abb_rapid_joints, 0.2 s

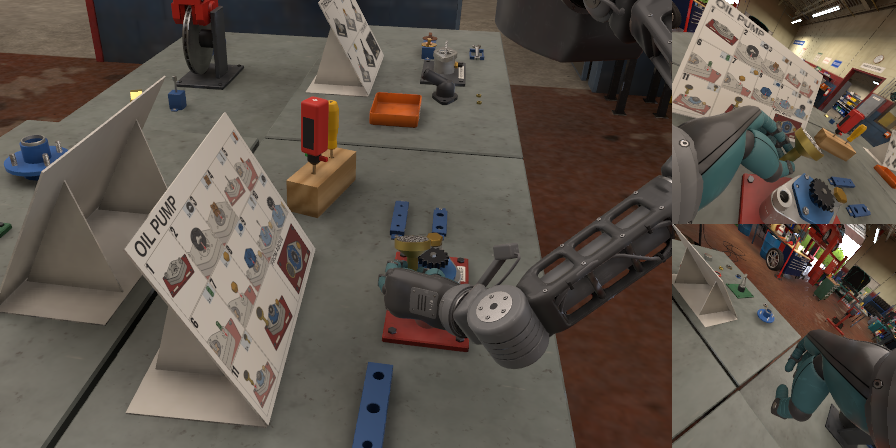R joints -1 72 28 126 72 -89 25, 441 -418 388, 1 0 -100, 100 2 1, 13, tips 17 27 107, 17 67 108, 6 43 74, -10 41 66. L joints -8 75 -24 78 163 -66 -44, 387 416 121, -26 -88 -40, -96 28 0, 10, tips 16 -34 124, 24 -59 125, 6 -58 126, -10 -43 56. Torso joints 429. Base. Camera 634 1138 655, -16 -84 -52, -98 18 1
T_ROB_R: MoveAbsJ [-0.6,71.6,28.0,126.0,72.0,-89.3,25.0], vmax, fine, tool0;
T_ROB_R: g_MoveTo 12.5;
T_ROB_R: Set_thumb [17.2,27.4,106.6];
T_ROB_R: Set_index [17.3,66.5,107.7];
T_ROB_R: Set_middle [6.4,43.3,74.3];
T_ROB_R: Set_ring [-9.9,40.5,65.9];
T_ROB_L: MoveAbsJ [-8.2,75.2,-23.6,78.3,162.9,-66.4,-44.3], vmax, fine, tool0;
T_ROB_L: g_MoveTo 10.2;
T_ROB_L: Set_thumb [15.6,-33.5,124.1];
T_ROB_L: Set_index [23.9,-59.3,125.1];
T_ROB_L: Set_middle [5.9,-58.2,125.6];
T_ROB_L: Set_ring [-10.4,-42.7,55.8];
Set_torso [429.2];
Set_base [0.0,0.0,0.0];

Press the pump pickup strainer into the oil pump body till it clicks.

T_ROB_R: MoveAbsJ [-0.6,71.7,28.0,126.0,72.1,-89.4,25.0], vmax, fine, tool0;
T_ROB_L: MoveAbsJ [-20.7,72.9,-11.0,81.1,164.5,-64.3,-42.4], vmax, fine, tool0;
T_ROB_L: g_MoveTo 0.0;
T_ROB_L: Set_thumb [16.9,-50.9,118.1];
T_ROB_L: Set_index [22.6,-51.5,122.3];
T_ROB_L: Set_middle [5.4,-48.7,121.5];
T_ROB_L: Set_ring [-10.4,-43.6,55.8];
Set_base [0.0,-0.1,0.0];
